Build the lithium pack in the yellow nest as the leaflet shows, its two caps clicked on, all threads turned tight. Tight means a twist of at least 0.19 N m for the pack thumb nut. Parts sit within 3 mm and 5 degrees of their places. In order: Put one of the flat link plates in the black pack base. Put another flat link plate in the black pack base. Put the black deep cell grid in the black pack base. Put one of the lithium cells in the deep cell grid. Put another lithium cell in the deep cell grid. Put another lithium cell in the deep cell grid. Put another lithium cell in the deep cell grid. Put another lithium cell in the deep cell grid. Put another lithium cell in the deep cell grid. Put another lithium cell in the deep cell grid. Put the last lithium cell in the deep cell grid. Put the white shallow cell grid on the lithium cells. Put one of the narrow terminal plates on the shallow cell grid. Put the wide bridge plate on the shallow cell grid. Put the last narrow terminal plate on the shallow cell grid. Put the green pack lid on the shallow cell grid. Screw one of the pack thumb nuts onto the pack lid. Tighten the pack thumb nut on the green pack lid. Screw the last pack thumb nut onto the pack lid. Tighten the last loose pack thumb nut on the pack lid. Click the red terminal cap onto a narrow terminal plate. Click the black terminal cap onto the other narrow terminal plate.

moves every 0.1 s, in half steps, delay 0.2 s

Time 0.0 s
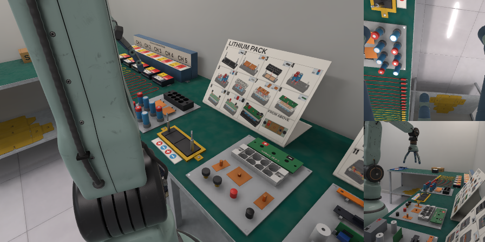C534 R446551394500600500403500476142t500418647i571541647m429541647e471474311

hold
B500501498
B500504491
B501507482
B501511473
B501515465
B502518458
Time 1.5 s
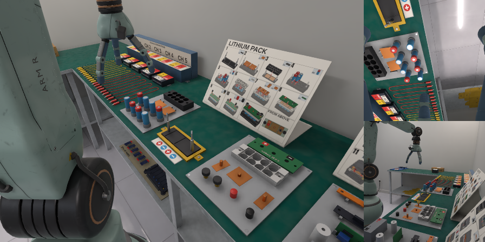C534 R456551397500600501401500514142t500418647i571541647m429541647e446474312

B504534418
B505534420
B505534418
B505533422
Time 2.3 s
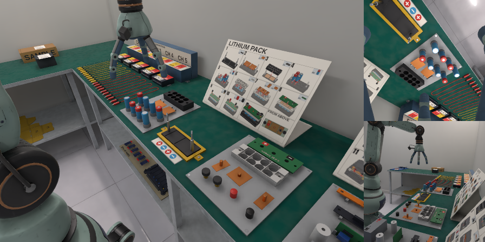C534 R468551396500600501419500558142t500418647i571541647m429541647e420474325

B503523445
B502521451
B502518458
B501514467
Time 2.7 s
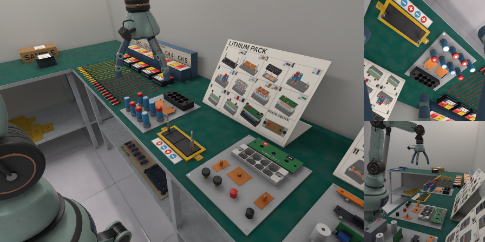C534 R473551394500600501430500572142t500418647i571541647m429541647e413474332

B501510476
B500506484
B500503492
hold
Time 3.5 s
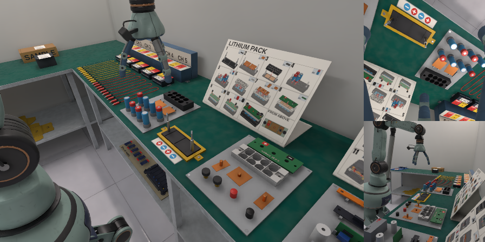C534 R475552394500600500443500582142t500419647i570540647m430540647e411474337

R498554561500554500500t500510499i491495499m509495499
R496556564500552500500t500506500i491495500m509495500
R495556566500552500500t500505500i490495500m510495500
R498556565503552499500t500505500i490494500m510494500
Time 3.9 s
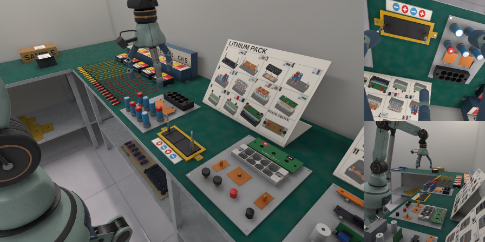C534 R474561404500600500475500597119t500432647i558533647m442533647e419476344

R498558565503552499500t500507500i490494500m510494500
R496558564500552500500t500508500i490494500m510494500
R496556564500552500500t500508500i490494500m510494500
R497558567503554499500t500508500i496498500m504498500
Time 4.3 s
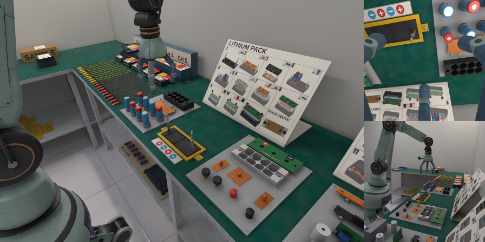C534 R474574418500600500513500599095t500440647i546527647m454527647e426480355

R497558567503554499500t500509500i496498500m504498500
R496558564500552500500t500509500i497498500m503498500
R496556564500552500500t500501500i499499500m501499500
R497546553501554498500t500502500i494496499m506496499
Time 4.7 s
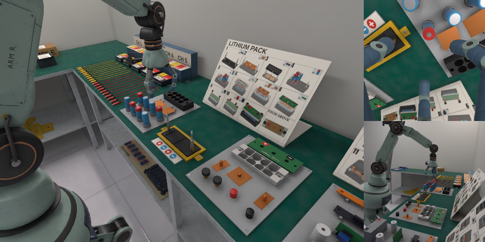C534 R473586433500600500551501586077t500451647i539523647m461523647e433487368

R498534537503550499500t500505500i498499500m502499500
R500516519503530499500t500504499i496498499m504498499
Rt500504500i501501500m499501500
R500500500500502500500
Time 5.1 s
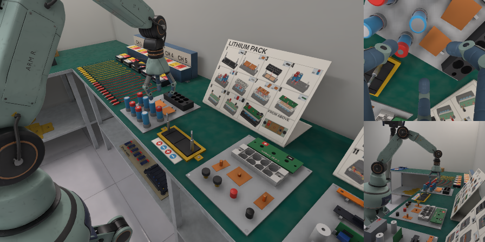C534 R472595443500600500578500562068t500456647i535520646m465520646e435492376

hold
hold
R502518501
R504540501501502498500
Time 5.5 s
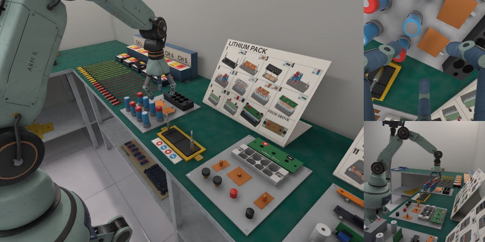C534 R472596443500600500580500560067t500458647i536521646m464521646e435492376

R504562501
R503576499
R502570501
R500560500
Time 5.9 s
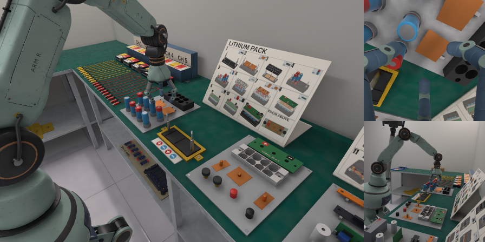C534 R473606443500600500580500560067t500458647i536521646m464521646e438497380

R500542500
R501524498
R500510500
hold
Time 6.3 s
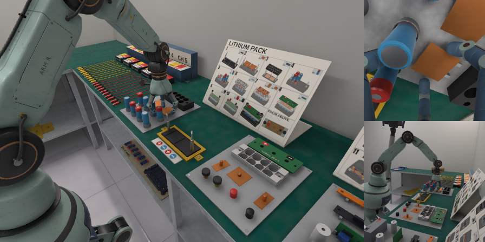C534 R473617444500600500580500560067t500458647i536521646m464521646e440501384

R500504500
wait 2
R500502500
Ri501501501
Rm499500501
Rt500499500
hold
R500502500
Rt500505500i496498500m504497500
R498502499
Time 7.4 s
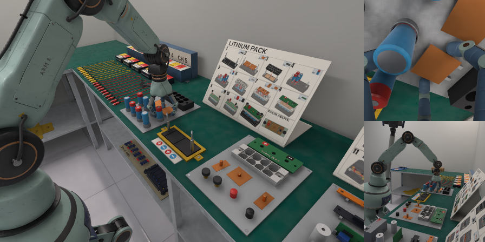C534 R473617444501600500580499560068t500457647i536521647m464521647e440500384

Rt500505500m505497500
Rt500505500i496497500m505497500
Rt500502499i498498499m503499499
Rt500502499i495497499m505498499
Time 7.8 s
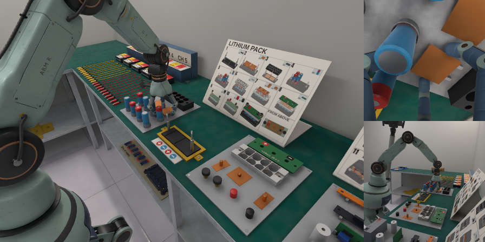C534 R473617444501600500580499560060t500463647i534519647m467519647e440500384

hold
hold
R498486499t500501500
R498466499
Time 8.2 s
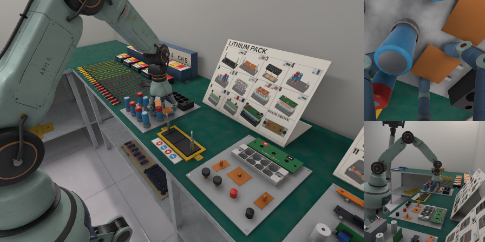C534 R473618444501600500580499560058t500465646i533518646m467519647e440500384

R500440500
R500424500
R502414497
R504416491500502500500
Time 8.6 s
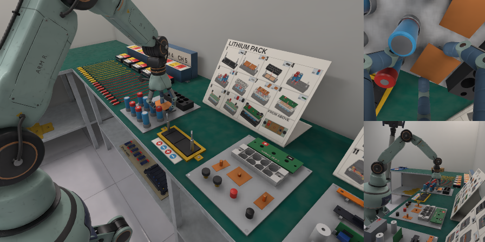C534 R473606443501600500580499560057t500465646i533517646m467518647e438496380

R510442478500514500500
R513470466499526502500
R515488462499532502500
R515496462500536500500
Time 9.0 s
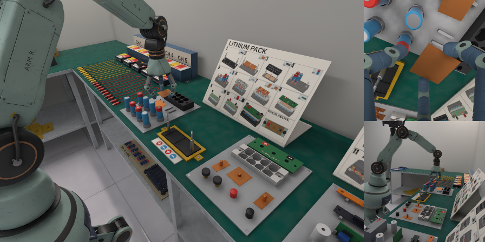C534 R475593439500600501586499551057t500465646i533517646m467518647e435490372

R516500460500538500500
R515500462500536500500
R516500460500536500500
R514500461500536500500
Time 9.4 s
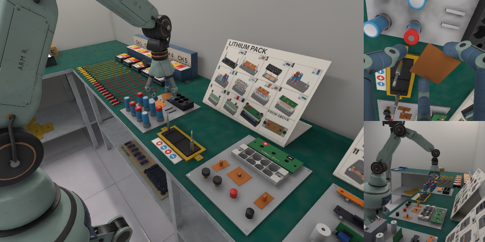C534 R478593430500600501597500526057t500465646i533517646m467518647e435488368

R515500459500538500500
R515500462500536500500
R516500460498538499500
R515500462498538499500
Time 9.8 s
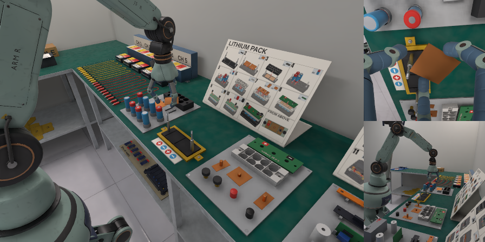C534 R481593422500600501600500499057t500465646i533517646m467518647e434485363

R515500462500536500500
R515500462500536500500
R515500462500536500500
R515500462500536500500
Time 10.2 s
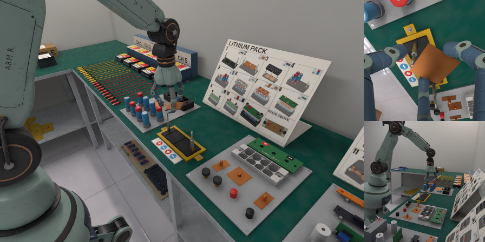C534 R485593413500600501596500471057t500465646i533517646m467518647e434484360

R515498459500538500500
R514500461499536502500
R515500462497536501500
R515500462498536499500
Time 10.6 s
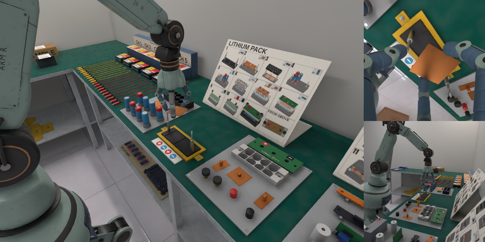C534 R488593405500600501584501446057t500465646i533517646m467518647e434483356

R515500462500536500500
R515504462500536500500
R513524466500526500500
R510546473498514499500
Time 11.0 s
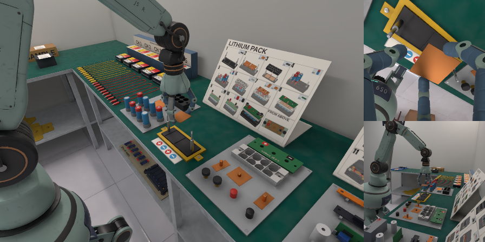C534 R491593397500600501566501425057t500465646i533517646m467518647e433482354

R507562486498506499500
R502570494500502500500
R498558499
R500540500
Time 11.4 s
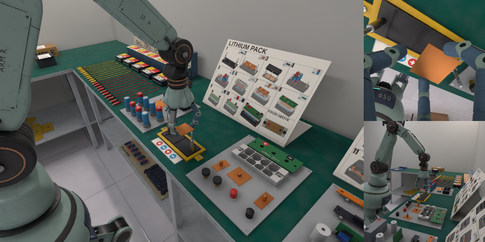C534 R493606393500600500560500420057t500465646i533517646m467518647e439485357

R500520500
hold
hold
R499510502500498500500
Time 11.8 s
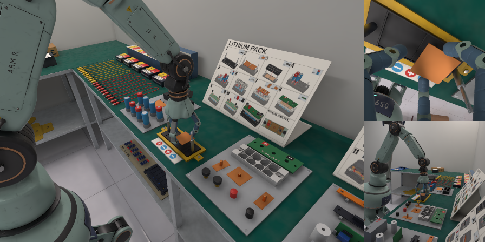C534 R493611393500600501560500420057t500465646i533517646m467518647e442487359

R501522503500494500500
R502522501
R500516500
R500510500
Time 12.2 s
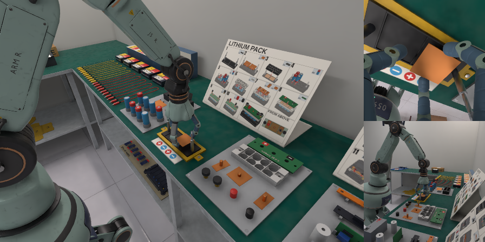C534 R493615393500600500563500422057t500465646i533517646m467518647e444489360

hold
R500500500
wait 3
R499500497
hold
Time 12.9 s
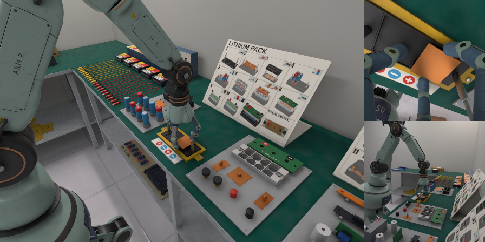C534 R493616393500600501563500422057t500465646i533517646m467518647e445489360

hold
hold
Ri497500499m504499499
Rt500498501i499501500m501500500
Rt500495501i501502500m499502500
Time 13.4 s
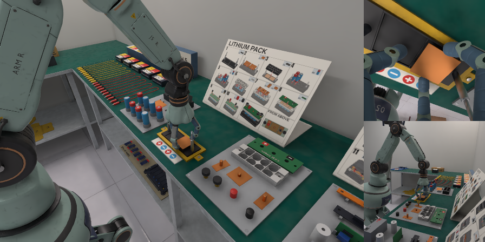C534 R493616393500600501563500422057t500465646i533517646m467518647e444489360

Ri501502500m498502500
Ri501502500m498502500
Rm499501500
hold
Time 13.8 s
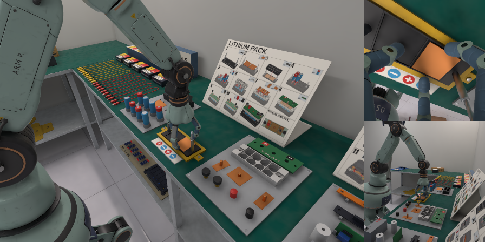C534 R493616393500600501563500422063t500461647i535519646m466519647e444489360

hold
R500478500
R500452500
R500426500
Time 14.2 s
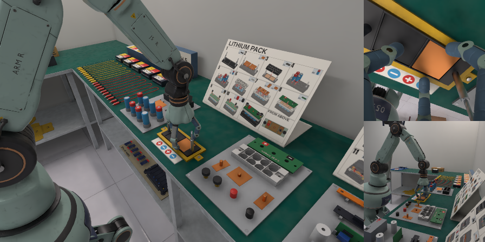C534 R493614393500600500563500422064t500461647i535520646m465520647e444488360

R497412505500496500500
R491422525500480500500
R485448545500458500500t500506500i496498500m505497500
R480476559500432500500
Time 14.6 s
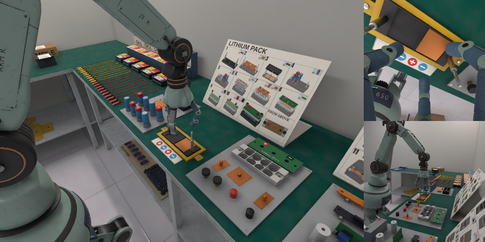C534 R492597395500600501567500426064t500461647i535520646m465520647e435483354

R479496565500412500500t500506500i496498500
R478506567500404500500t500506500i496498500m505497500
R477508564500402500500t500506500i496498500
R477506564500402500500t500506500i496498500m505498500
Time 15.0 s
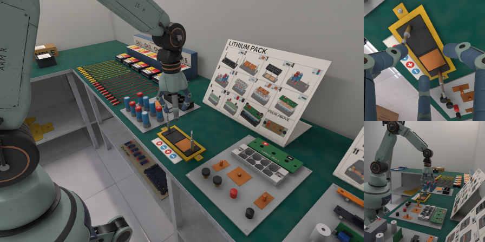C534 R487595408500600500597500478051t500468647i530518646m471517647e435484359

R477506564500404500500t500506500i496498500m505497500
R479506565500404500500t500506500i496498500m505497500
R478506567500402500500t500506500i496498500m504497500
R478506567502402501500t500506500i496497500m505497500
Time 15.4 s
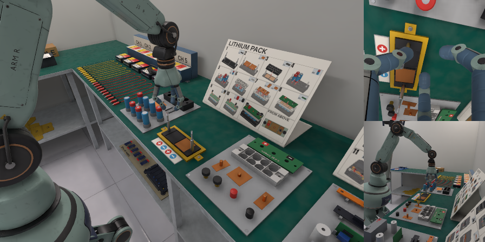C534 R482596424501600500582499557036t500477647i525515646m477513647e436487365

R477506564502404501500t500506500i496497500m505497500
R476506566500402500500t500506500i496497500m505497500
R477506564500404500500t500506500i496498500m505497500
R478506567500402500500t500506500i496498500m505497500
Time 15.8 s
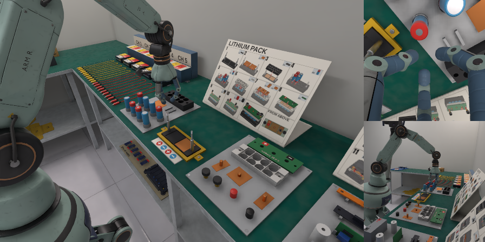C534 R477597437500600500533500595025t500484647i521512646m482510647e437491373

R480506563500404500500t500506500i496498500m505497500
R481506555500404500500t500506499i496498500m505497499
R483504544502410501500t500506499i496498500m505497499
R491502525502442501500i496498500m505497500
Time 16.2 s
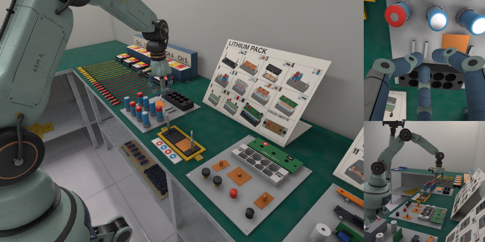C534 R473598450501600500461501592012t500492647i517510646m488507647e437497382

Ri496497500
Ri496497500m504498500
Ri496497500m506497499
R500500500500500500500i496498500m505497499
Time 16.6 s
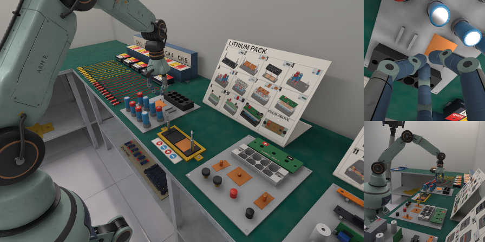C534 R471599454500600500439500579004t500494647i512507647m491505647e437498383

Rt500502500i495498500
Rt500502500i495497500
Ri495497499
Rt500505497i495497497m507496496
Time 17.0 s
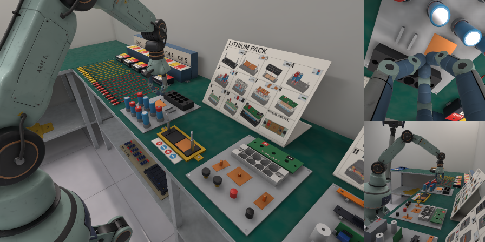C534 R471599454500600500439500579000t500494648i508505648m493504648e437498383

Rm508495496
Ri495497497m508495496
Rt500505498i495497497
hold
R500508500494500498500m507496496
R501524503485500497500
R501546506482500498500t500504497
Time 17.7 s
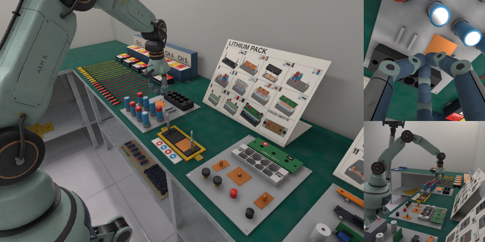C534 R471599453501600499439501579000t500494647i507504647m493504648e437499384

R501564503m507496496
R500564500496500499500
R500552500m507497496
R500538500m506497496
